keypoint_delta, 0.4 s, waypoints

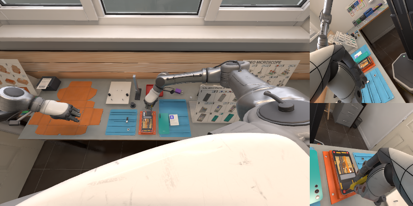R -25 717 381, -7 100 1, -71 -5 -71, 4, tips 17 38 134, 26 58 135, 8 58 135, -11 38 70. L -407 557 217, 17 98 0, -98 17 0, 0, tips 23 -48 87, 19 -52 135, 6 -47 80, -11 -44 71. Base. Head -18 60. Camera 829, 0 87 50, 100 0 0

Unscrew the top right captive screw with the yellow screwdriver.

R493501505492500490530501485t503517494i498491497m499490495r500500500 L500500500t500500500i499500500m500500500r500500500 B500500500 E501500
